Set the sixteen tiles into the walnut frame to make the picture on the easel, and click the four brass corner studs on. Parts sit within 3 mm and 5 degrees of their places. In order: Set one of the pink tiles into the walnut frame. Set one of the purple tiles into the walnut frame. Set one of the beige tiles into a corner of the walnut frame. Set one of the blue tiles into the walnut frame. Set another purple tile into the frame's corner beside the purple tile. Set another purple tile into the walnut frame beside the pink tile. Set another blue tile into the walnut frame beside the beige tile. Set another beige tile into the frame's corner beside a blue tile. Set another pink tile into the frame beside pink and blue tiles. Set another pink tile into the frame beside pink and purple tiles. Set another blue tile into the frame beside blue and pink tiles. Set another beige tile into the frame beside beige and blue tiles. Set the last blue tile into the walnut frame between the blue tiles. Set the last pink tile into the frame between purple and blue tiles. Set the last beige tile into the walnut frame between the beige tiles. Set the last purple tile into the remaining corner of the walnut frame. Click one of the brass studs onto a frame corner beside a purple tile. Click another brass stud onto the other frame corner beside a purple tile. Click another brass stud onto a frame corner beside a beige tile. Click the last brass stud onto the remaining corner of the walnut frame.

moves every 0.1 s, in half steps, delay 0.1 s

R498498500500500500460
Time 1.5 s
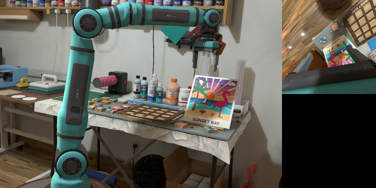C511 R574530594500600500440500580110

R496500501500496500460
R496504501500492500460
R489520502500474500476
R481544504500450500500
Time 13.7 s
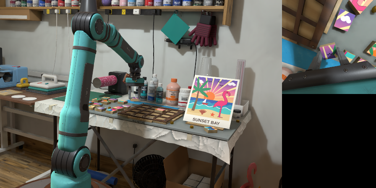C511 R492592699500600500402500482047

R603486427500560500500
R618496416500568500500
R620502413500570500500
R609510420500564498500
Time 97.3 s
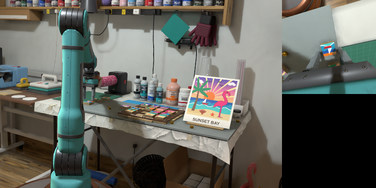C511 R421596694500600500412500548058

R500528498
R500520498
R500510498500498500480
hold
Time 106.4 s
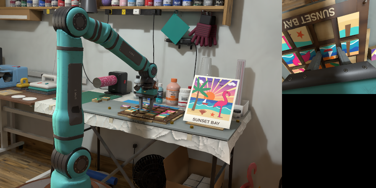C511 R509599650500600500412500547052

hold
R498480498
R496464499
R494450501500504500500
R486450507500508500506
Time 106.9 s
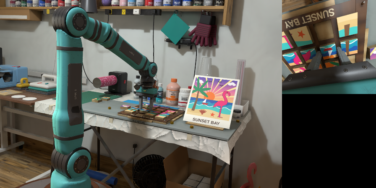C511 R509597650500600500412500547052

R468462523500522500500
R445476545500536500500
R415488569500552500500
R392494588500562500500
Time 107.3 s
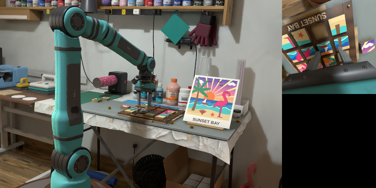C511 R505591653500600500417500555058

R374496601500568500500
R367498605500570500500
R362498608502570500500
R362498610502572500500
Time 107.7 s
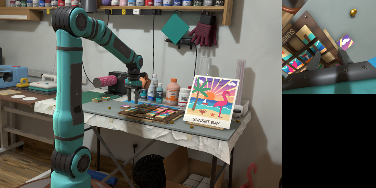C511 R487590668501600499441501581058

R360498610502572502500
R362498612502572502500
R362498612502572502500
R362498612502572502500
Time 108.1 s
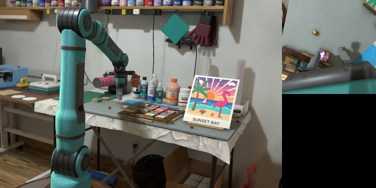C511 R466590686501600500477501597058

R362500608502572500500
R367504605502570500500
R383512592502566500500
R403518576502558502500
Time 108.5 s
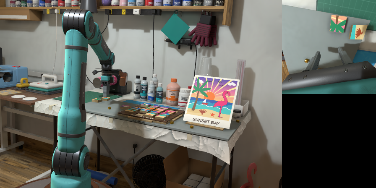C511 R445590704501600500516500599058

R433522552502544502500
R458520531502528502500
R478516515
R490512506
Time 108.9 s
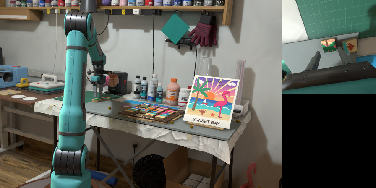C511 R432594714501600500542500591058

hold
hold
R500498498500500500500
hold
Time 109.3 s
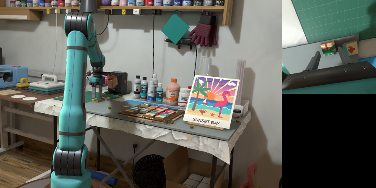C511 R431596715500600500544500590058

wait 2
R498494498500496500500
R498492498500494500500
R499494496500490500500
R499496496500490500500
R498500498500492500500
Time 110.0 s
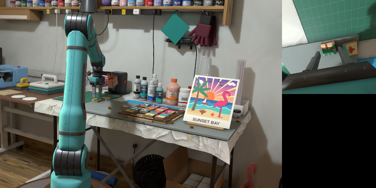C511 R431595715500600500542500591058

hold
R498500498
hold
hold
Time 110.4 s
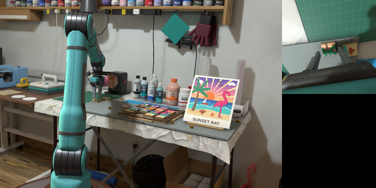C511 R431596715500600500539500592058

R500498498
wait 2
R500494498
R500492498
hold
R500496500
